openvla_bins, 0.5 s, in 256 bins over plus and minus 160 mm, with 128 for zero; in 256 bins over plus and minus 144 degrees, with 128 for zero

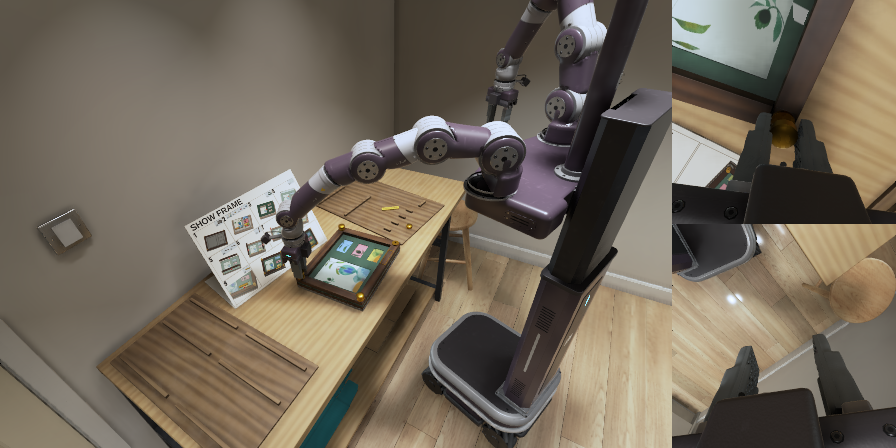R 594 -374 1328, 9 79 60, -48 -50 72, 50. L -114 150 1150, 9 80 60, -33 59 -74, 24. Base. Camera 870, -9 -80 -60

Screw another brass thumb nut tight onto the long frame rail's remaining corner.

128 128 128 128 128 128 137 128 133 133 128 128 128 41 128 128 128
